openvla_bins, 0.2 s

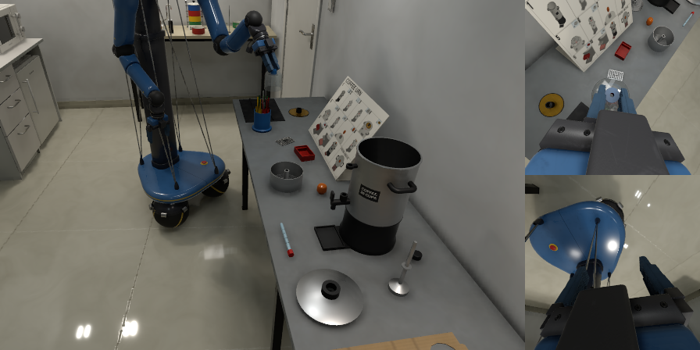R -541 -200 1847, -14 75 64, -65 42 -64, 94. L 47 -462 1531, 38 92 2, -78 33 -54, 26. Base. Camera 1520, 3 -83 -56

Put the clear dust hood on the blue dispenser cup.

128 128 128 128 128 128 255 106 124 127 127 133 132 2 128 128 128
